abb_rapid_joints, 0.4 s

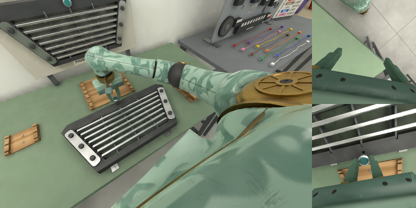R joints 62 26 -56 83 102 -128 100, 529 -181 80, 0 -2 -100, 17 98 -2, 29. L joints 69 82 -75 137 111 -102 106, 313 329 131, 1 0 -100, -33 94 0, 110. Torso joints 365. Base. Head -44 53. Camera 111 -51 544, 44 -42 -80, -69 -72 0
T_ROB_R: MoveAbsJ [61.7,26.1,-55.8,82.9,102.1,-128.2,99.9], vmax, fine, tool0;
T_ROB_R: g_MoveTo 28.5;
T_ROB_L: MoveAbsJ [69.2,81.9,-74.8,136.9,111.0,-102.5,106.2], vmax, fine, tool0;
T_ROB_L: g_MoveTo 109.7;
Set_torso [364.9];
Set_base [0.0,0.0,0.0];
Set_head [-43.6,52.7];

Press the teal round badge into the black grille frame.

T_ROB_R: MoveAbsJ [61.6,25.9,-55.7,82.5,101.6,-127.9,99.4], vmax, fine, tool0;
T_ROB_R: g_MoveTo 0.0;
T_ROB_L: g_MoveTo 110.0;
Set_base [-0.1,0.1,0.0];
Set_head [-43.5,52.7];
